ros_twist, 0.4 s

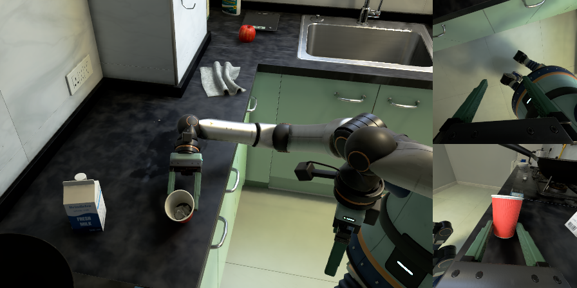R 411 -429 37, 53 75 -39, 81 -58 -1, 52. L 300 -64 202, 0 -3 -100, -82 -58 2, 80. Camera 705 174 782, -42 -65 -63, -84 55 0

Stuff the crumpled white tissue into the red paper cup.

right_twist: {linear: {x: -0.002, y: 0.000, z: -0.007}, angular: {x: 0.00, y: 0.00, z: 0.00}}
right_gripper: {position: 0.050}
left_twist: {linear: {x: 0.000, y: 0.000, z: 0.000}, angular: {x: 0.00, y: 0.00, z: 0.00}}
left_gripper: {position: 0.080}
